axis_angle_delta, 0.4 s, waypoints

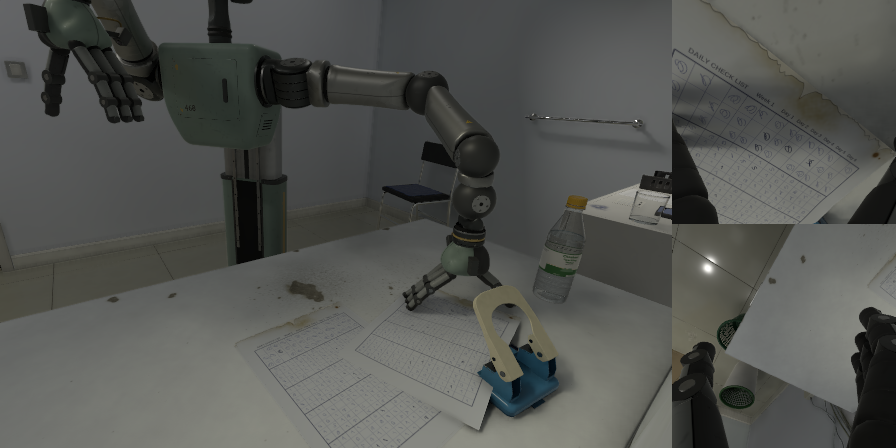R 554 80 1174, 0 0 -100, 0 100 0, 126, tips 0 -75 145, 23 74 147, 0 74 147, -23 74 147. L 335 713 812, 1 4 -100, -22 98 4, 126, tips 0 103 125, 23 -104 128, 0 -102 129, -23 -103 128. Camera 997 614 1206, -91 -24 -34, -27 96 5

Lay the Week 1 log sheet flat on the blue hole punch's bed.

right position: 0.0 0.0 0.0; rotation: -0.92 0.25 0.29 0.1
left position: -0.1 1.3 -0.2; rotation: 0.23 0.06 -0.97 3.9; thumb: 0.0 0.0 0.0; index: 0.0 0.1 0.0; middle: 0.0 -0.1 -0.1; ring: 0.0 0.1 0.0
